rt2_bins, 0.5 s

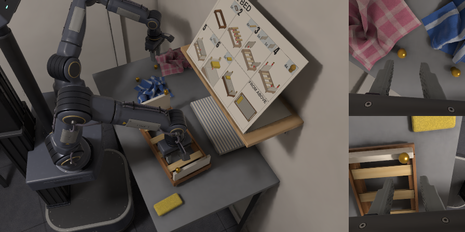R 446 -286 952, 0 0 -100, -95 -31 0, 38. L 478 357 860, 0 -1 -100, -65 -76 1, 38. Base. Camera 320 -866 2019, 12 58 -81, 98 -20 1

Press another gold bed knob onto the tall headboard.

0 128 128 128 128 128 128 168 127 136 111 128 129 142 168 128 128 128
